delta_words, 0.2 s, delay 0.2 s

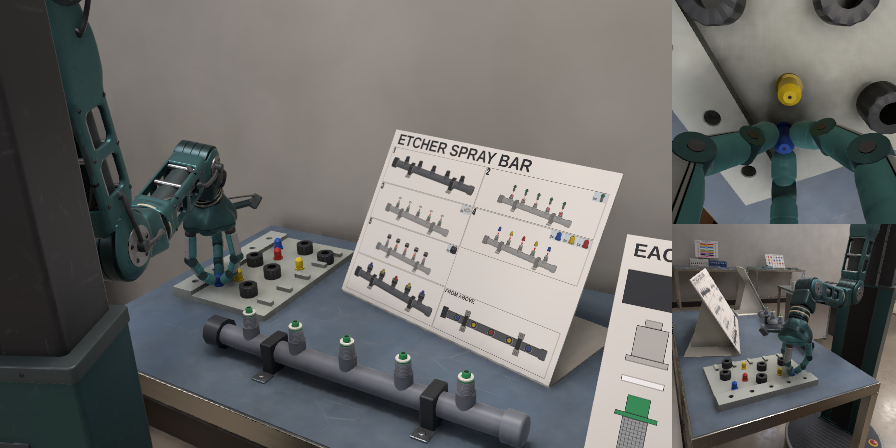R -246 522 1106, 0 100 0, 6 0 -100, 10, tips 0 -13 152, 12 7 152, -11 7 152. Base. Camera 556, -2 37 93, 100 6 0

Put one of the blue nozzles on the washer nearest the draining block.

R right 10 up 31 near 26 ccw 2 close 10t500506497i492496496m507496496 B500500500
